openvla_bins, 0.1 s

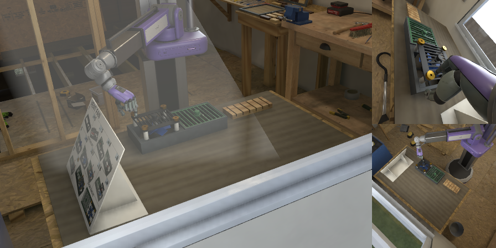R -241 -45 1676, 7 88 48, 96 7 -26, 22, tips 15 21 122, 14 80 123, 6 36 87, -9 31 78, -18 32 70. Base. Camera 870, -7 -88 -48

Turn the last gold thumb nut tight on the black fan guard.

124 129 128 128 122 125 54 128 128 128 128 128 128 128 128 128 128 128 128 128 128 128 128 128 128
